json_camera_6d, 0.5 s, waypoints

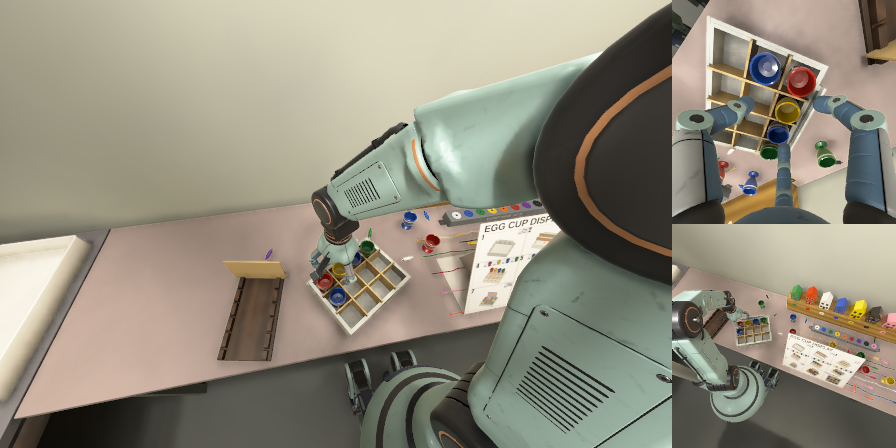R 4 112 596, 0 60 80, -51 -69 52, 75, tips 0 -46 146, 39 22 147, -40 23 147. Base. Camera 685, 0 -60 -80
{"arm": {"position": [0.004, 0.112, 0.596], "rotation": [-0.862, 0.403, -0.306, -0.506, -0.691, 0.516], "gripper": 0.075, "thumb": [0.000, -0.046, 0.146], "index": [0.039, 0.022, 0.147], "middle": [-0.040, 0.023, 0.147]}, "base": [0.000, 0.000, 0.000]}

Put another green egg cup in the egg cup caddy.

{"arm": {"position": [-0.002, -0.009, 0.685], "rotation": [-0.867, 0.403, -0.293, -0.499, -0.692, 0.522], "gripper": 0.076, "thumb": [0.000, -0.046, 0.146], "index": [0.040, 0.023, 0.147], "middle": [-0.040, 0.023, 0.147]}, "base": [0.000, 0.000, 0.000]}
